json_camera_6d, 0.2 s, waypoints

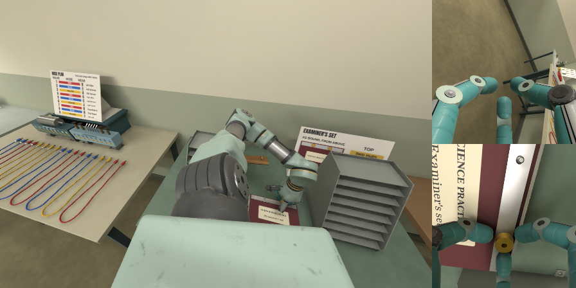R 303 270 655, 0 75 67, 57 -55 61, 28, tips 0 -22 133, 19 10 132, -19 11 132. L -460 646 125, -94 21 27, -34 -72 -61, 17, tips 0 17 147, 14 -9 147, -15 -8 147. Base. Head -86 42. Camera 726, 0 -74 -67
{"right": {"position": [0.303, 0.270, 0.655], "rotation": [-0.818, -0.382, 0.430, 0.575, -0.546, 0.610], "gripper": 0.028, "thumb": [0.000, -0.022, 0.133], "index": [0.019, 0.010, 0.132], "middle": [-0.019, 0.011, 0.132]}, "left": {"position": [-0.460, 0.646, 0.125], "rotation": [-0.070, 0.667, -0.742, -0.337, -0.716, -0.611], "gripper": 0.017, "thumb": [0.000, 0.017, 0.147], "index": [0.014, -0.009, 0.147], "middle": [-0.015, -0.008, 0.147]}, "base": [0.000, 0.000, 0.000], "head": [-1.499, 0.731]}

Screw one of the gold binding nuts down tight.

{"right": {"position": [0.303, 0.270, 0.655], "rotation": [-0.999, 0.028, -0.025, -0.038, -0.666, 0.745], "gripper": 0.020, "thumb": [0.000, -0.017, 0.133], "index": [0.015, 0.008, 0.132], "middle": [-0.016, 0.009, 0.132]}, "left": {"position": [-0.460, 0.646, 0.125], "rotation": [-0.070, 0.668, -0.741, -0.337, -0.715, -0.612], "gripper": 0.017, "thumb": [0.000, 0.017, 0.146], "index": [0.014, -0.009, 0.147], "middle": [-0.015, -0.008, 0.147]}, "base": [0.000, 0.000, 0.000], "head": [-1.499, 0.731]}
